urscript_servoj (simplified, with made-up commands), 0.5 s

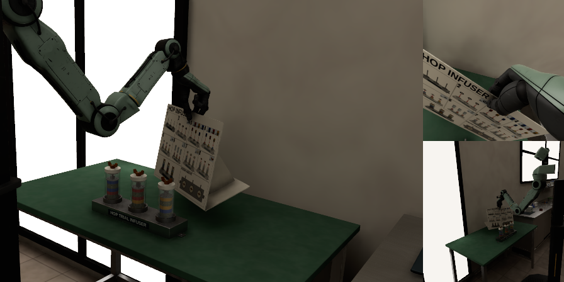R joints 26 33 102 -10 -102 13, 641 -297 374, -4 3 -100, 71 -70 -5, 0, tips 20 47 148, 31 63 150, 8 64 149, -14 51 67. Torso joints 821. Base. Camera -897 -817 660, 94 27 -23, 29 -96 5
servoj([0.4601, 0.5752, 1.7832, -0.1825, -1.7803, 0.2225])
rq_move(255)
set_thumb([0.020, 0.047, 0.148])
set_index([0.031, 0.063, 0.150])
set_middle([0.008, 0.064, 0.149])
set_ring([-0.014, 0.051, 0.067])
set_torso([0.821])
set_base([0.000, 0.000, 0.0000])

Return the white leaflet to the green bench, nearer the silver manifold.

servoj([0.2683, 0.5961, 1.7325, -0.1899, -1.7541, 0.2472])
set_thumb([0.024, 0.072, 0.137])
set_index([0.028, 0.051, 0.145])
set_middle([0.007, 0.055, 0.145])
set_base([0.000, 0.000, 0.0002])
